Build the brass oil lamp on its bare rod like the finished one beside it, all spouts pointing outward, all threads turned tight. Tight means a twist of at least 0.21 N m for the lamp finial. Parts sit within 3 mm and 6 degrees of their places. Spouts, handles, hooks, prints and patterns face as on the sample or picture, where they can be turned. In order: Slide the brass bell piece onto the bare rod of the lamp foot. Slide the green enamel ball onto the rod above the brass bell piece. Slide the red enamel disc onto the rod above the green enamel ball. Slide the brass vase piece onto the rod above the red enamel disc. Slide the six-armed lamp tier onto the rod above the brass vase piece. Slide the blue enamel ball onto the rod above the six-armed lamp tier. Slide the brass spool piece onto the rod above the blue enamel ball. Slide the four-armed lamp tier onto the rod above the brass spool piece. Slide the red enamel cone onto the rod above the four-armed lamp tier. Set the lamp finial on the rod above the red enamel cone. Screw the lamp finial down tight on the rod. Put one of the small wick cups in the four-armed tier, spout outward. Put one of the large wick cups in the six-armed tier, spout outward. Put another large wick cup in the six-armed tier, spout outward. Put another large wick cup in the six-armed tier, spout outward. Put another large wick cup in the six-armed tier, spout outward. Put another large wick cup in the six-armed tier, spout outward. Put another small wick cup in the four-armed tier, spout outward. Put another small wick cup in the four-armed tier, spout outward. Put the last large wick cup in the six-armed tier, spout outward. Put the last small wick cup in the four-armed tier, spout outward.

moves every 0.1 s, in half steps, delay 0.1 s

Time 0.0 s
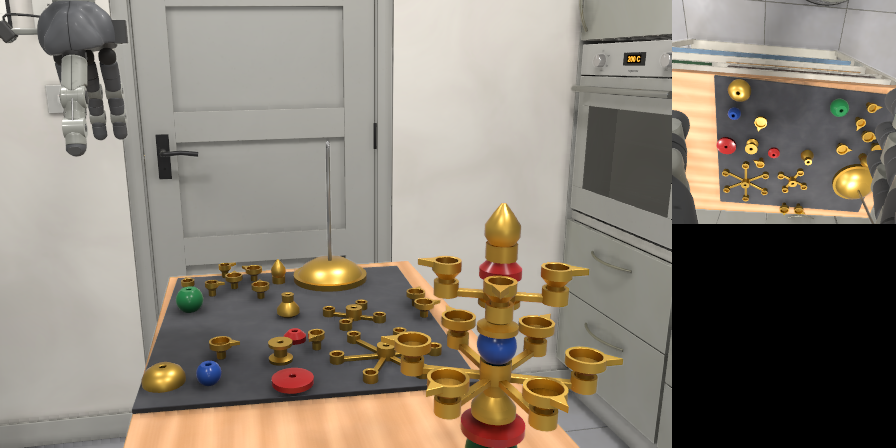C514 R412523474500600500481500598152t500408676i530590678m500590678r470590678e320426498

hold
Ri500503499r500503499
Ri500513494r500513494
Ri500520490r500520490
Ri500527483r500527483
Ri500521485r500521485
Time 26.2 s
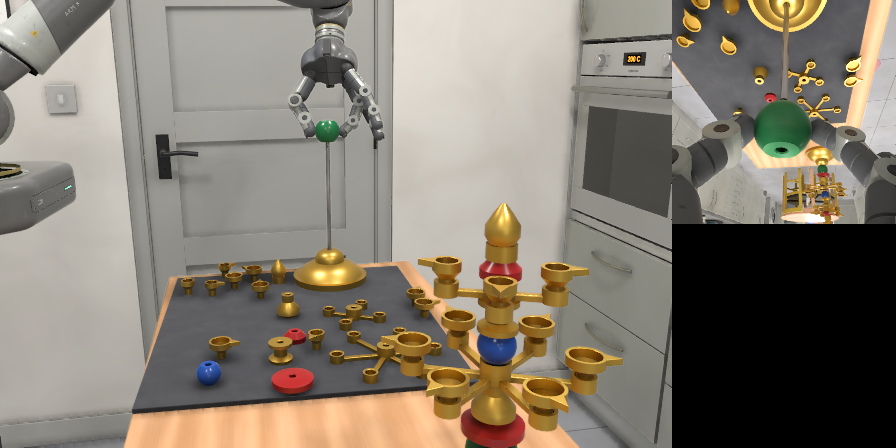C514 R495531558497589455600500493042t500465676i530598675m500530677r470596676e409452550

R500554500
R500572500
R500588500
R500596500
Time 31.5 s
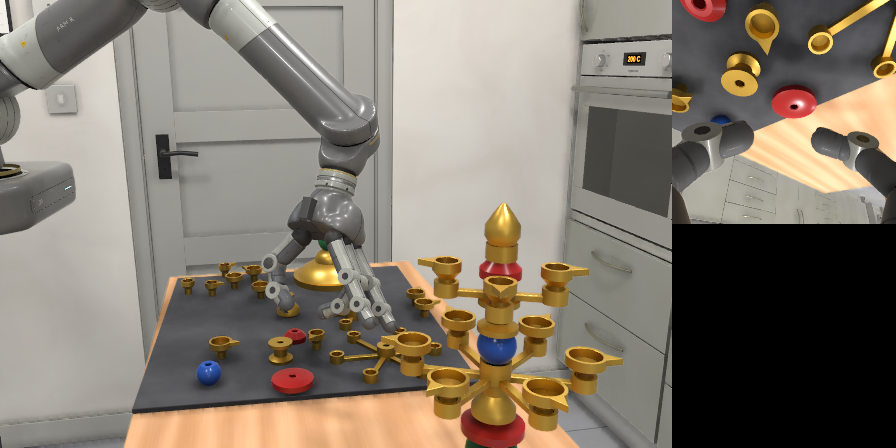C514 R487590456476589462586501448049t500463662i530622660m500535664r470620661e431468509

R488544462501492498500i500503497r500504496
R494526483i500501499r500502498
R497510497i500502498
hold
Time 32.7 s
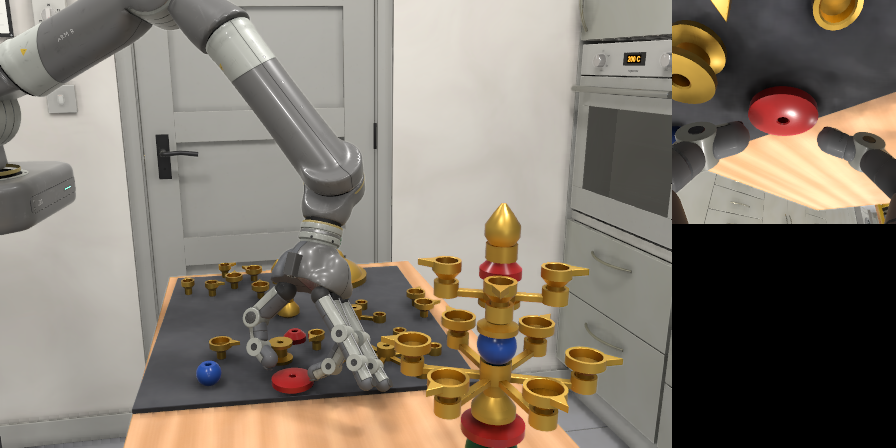C514 R483603446478589461588500452052t500461662i530623658m500537664r470624657e434473505

R500512500
Re500502494
hold
hold
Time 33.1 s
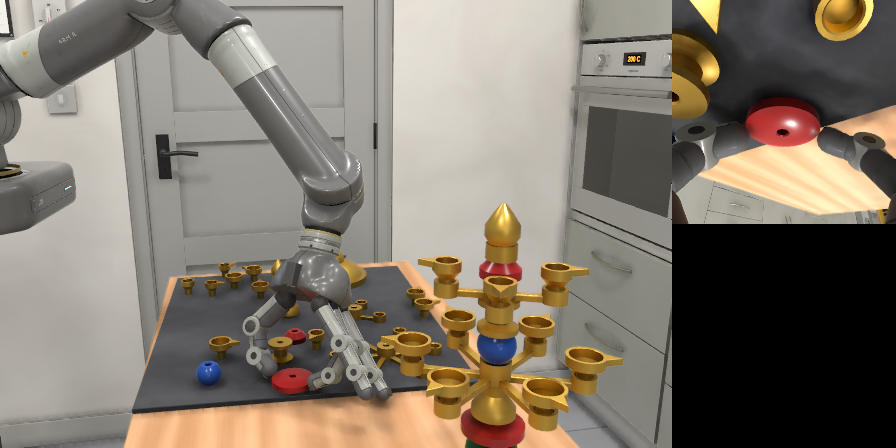C514 R483605446478589461588500452053t500461662i530623658m500537664r470624657e434474504

Ri500502498m500496496
hold
Rm500496497
Ri500502498m500497499
Rt500503499m500496498r500499501
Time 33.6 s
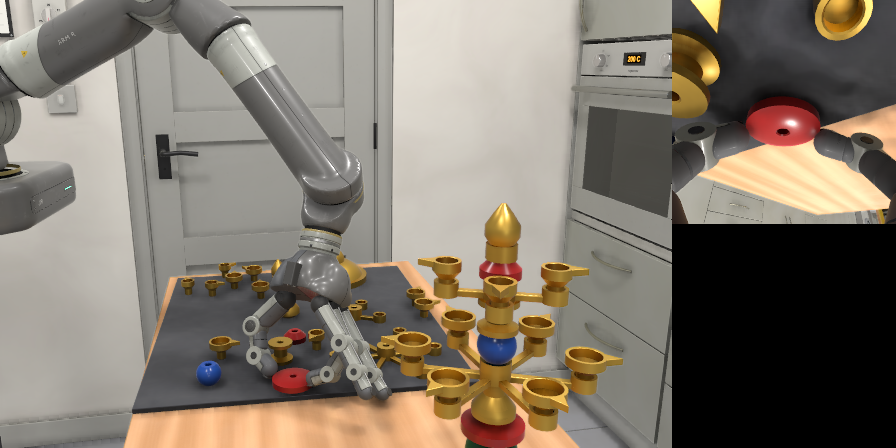C514 R483605446478589461588500452049t500461661i530622659m500533660r470624657e434474504

Rt500508498i500499501m500489496r500494505
Rt500512496i500495504m500483493r500493506
Rt500512497i500492506m500482493r500492506
Rt500512495i500491507m500481493r500492506
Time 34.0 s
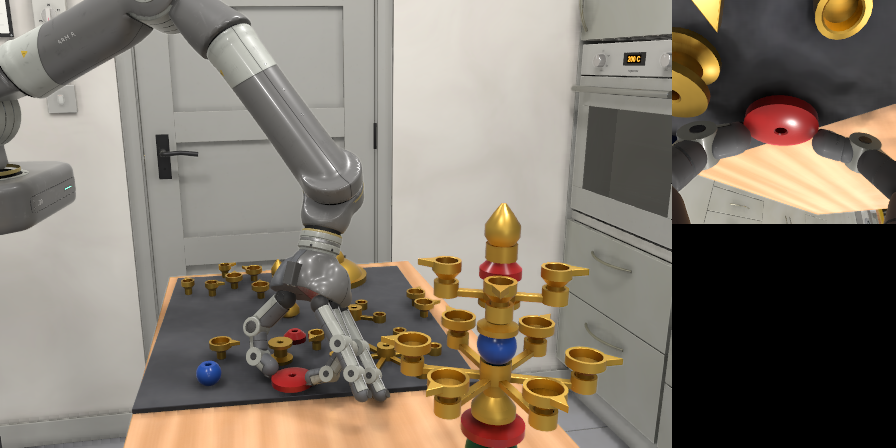C514 R483605446478589461588500452047t500462661i530619662m500532660r470619662e434474504

Ri500492506r500492506
R498500499i500492505r500492505
Ri500494504r500492505
R500498500i500494504r500492505
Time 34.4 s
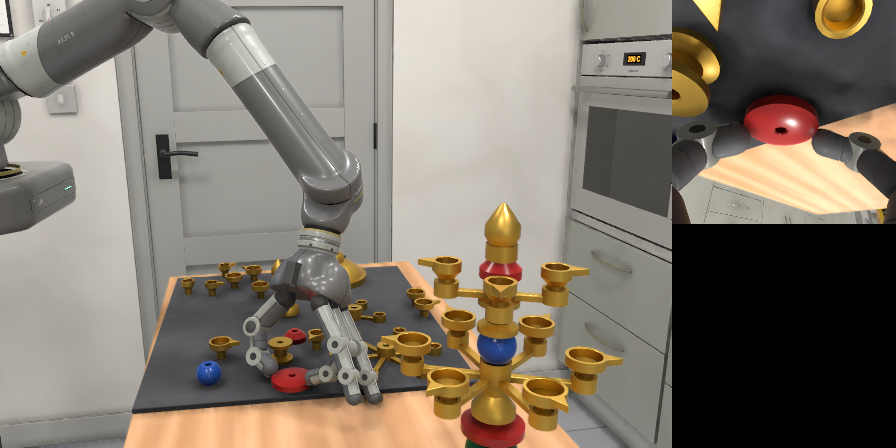C514 R483605446479589461588500452046t500462661i530611668m500532660r470608670e434474504

R500498500499500502500i500492505r500492505
R500496500i500493504r500492504
R499496502
R500492500i500494503r500496502
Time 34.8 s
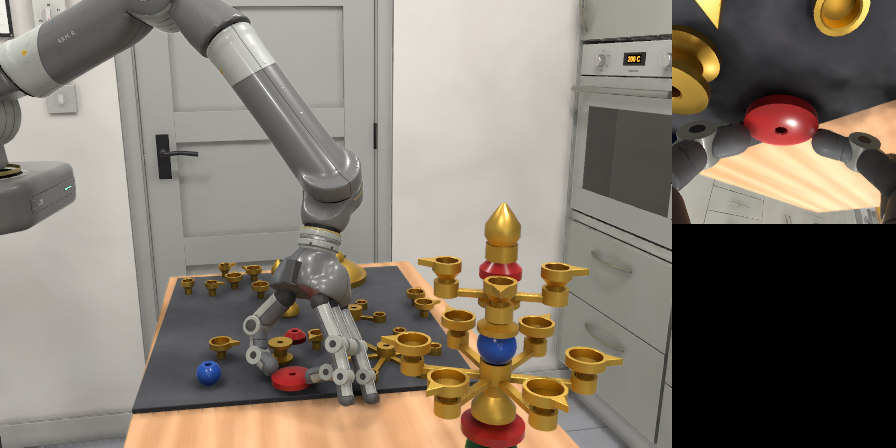C514 R483604446479589460588499452046t500462661i530606671m500532660r470598675e434473504

R500488500i500494503r500496502
R500488500i500494503r500497501
R500492500i500494503
R500496500
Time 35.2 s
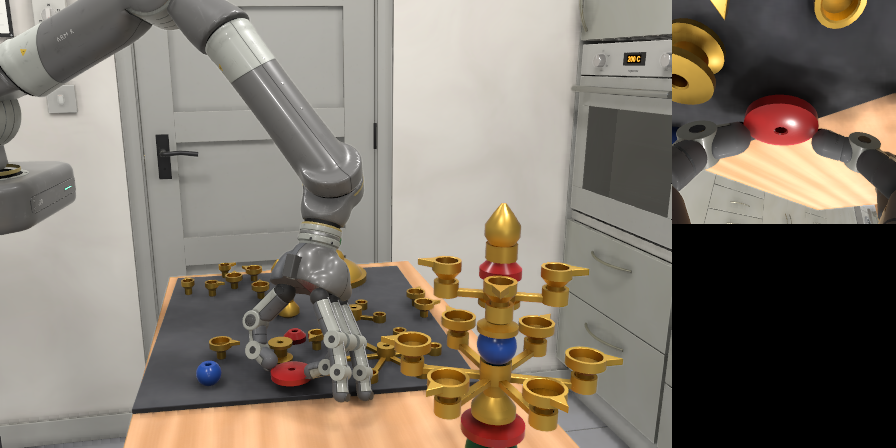C514 R483602446478589460588500452046t500462661i530600674m500532660r470595676e433472504

Ri500496502m500481492
hold
R503490503
R507474511
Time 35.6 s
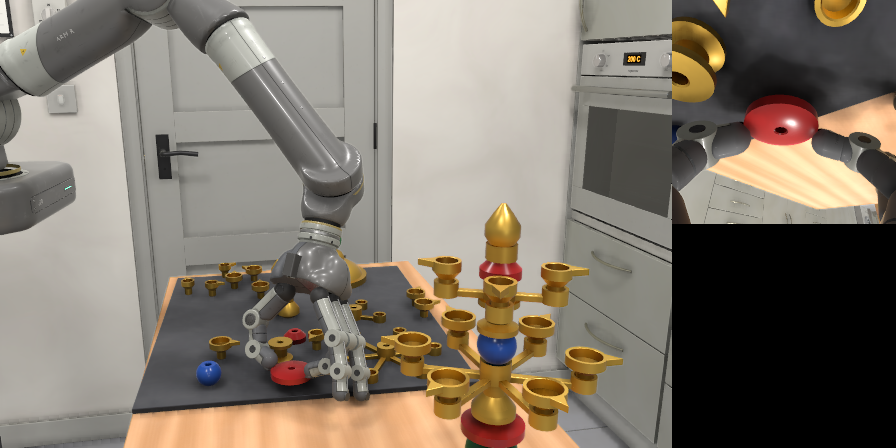C514 R483602446478589460588500452046t500462661i530596676m500532660r470594676e433472504

R511450523
R515430535500502500500
R519418541
R520414545500502500500
